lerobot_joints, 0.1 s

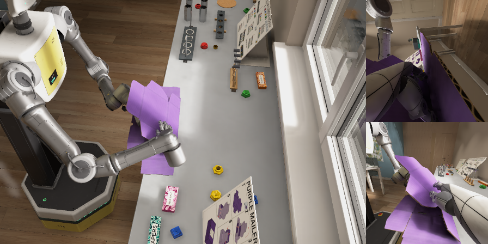R joints 43 35 -25 77 107 -97 -39, 577 -171 842, -53 21 -82, 9 98 19, 40, tips 30 104 102, 29 155 105, 5 165 110, -19 157 105. L joints 12 18 -53 111 -16 -38 -28, 567 -21 793, 87 2 -49, -9 99 -11, 101, tips 9 7 133, 24 -108 136, 6 -113 135, -11 -113 131. Torso joints 691. Base. Camera 784 -1111 2056, -6 67 -74, 99 11 2
{"right_j1.pos": 42.9, "right_j2.pos": 35.3, "right_j3.pos": -25.5, "right_j4.pos": 77.5, "right_j5.pos": 106.6, "right_j6.pos": -97.4, "right_j7.pos": -39.0, "right_grip.pos": 38, "right_thumb_x.pos": 30.3, "right_thumb_y.pos": 104.0, "right_thumb_z.pos": 101.6, "right_index_x.pos": 29.1, "right_index_y.pos": 154.7, "right_index_z.pos": 104.5, "right_middle_x.pos": 4.9, "right_middle_y.pos": 165.4, "right_middle_z.pos": 110.3, "right_ring_x.pos": -19.3, "right_ring_y.pos": 156.6, "right_ring_z.pos": 105.0, "left_j1.pos": 11.7, "left_j2.pos": 18.4, "left_j3.pos": -52.7, "left_j4.pos": 110.7, "left_j5.pos": -15.7, "left_j6.pos": -37.7, "left_j7.pos": -28.1, "left_grip.pos": 97, "left_thumb_x.pos": 9.3, "left_thumb_y.pos": 6.7, "left_thumb_z.pos": 133.1, "left_index_x.pos": 24.4, "left_index_y.pos": -107.7, "left_index_z.pos": 135.9, "left_middle_x.pos": 6.3, "left_middle_y.pos": -113.3, "left_middle_z.pos": 135.5, "left_ring_x.pos": -11.4, "left_ring_y.pos": -113.3, "left_ring_z.pos": 131.3, "t1.pos": 691.2, "forward.pos": 0.0, "left.pos": 0.0, "turn_left.pos": 0.0}

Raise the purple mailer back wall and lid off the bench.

{"right_j1.pos": 43.1, "right_j2.pos": 35.1, "right_j3.pos": -23.1, "right_j4.pos": 77.9, "right_j5.pos": 104.4, "right_j6.pos": -93.4, "right_j7.pos": -43.9, "right_grip.pos": 39, "right_thumb_x.pos": 30.2, "right_thumb_y.pos": 102.8, "right_thumb_z.pos": 103.1, "right_index_x.pos": 29.2, "right_index_y.pos": 155.0, "right_index_z.pos": 104.3, "right_middle_x.pos": 4.4, "right_middle_y.pos": 165.5, "right_middle_z.pos": 110.2, "right_ring_x.pos": -19.5, "right_ring_y.pos": 156.5, "right_ring_z.pos": 105.4, "left_j1.pos": 16.1, "left_j2.pos": 20.6, "left_j3.pos": -53.6, "left_j4.pos": 113.0, "left_j5.pos": -5.6, "left_j6.pos": -45.4, "left_j7.pos": -26.6, "left_grip.pos": 83, "left_thumb_x.pos": 9.5, "left_thumb_y.pos": 5.9, "left_thumb_z.pos": 133.5, "left_index_x.pos": 27.5, "left_index_y.pos": -100.4, "left_index_z.pos": 138.0, "left_middle_x.pos": 6.2, "left_middle_y.pos": -113.1, "left_middle_z.pos": 135.5, "left_ring_x.pos": -11.4, "left_ring_y.pos": -113.3, "left_ring_z.pos": 131.3, "t1.pos": 690.7, "forward.pos": 0.0, "left.pos": -0.1, "turn_left.pos": 0.0}
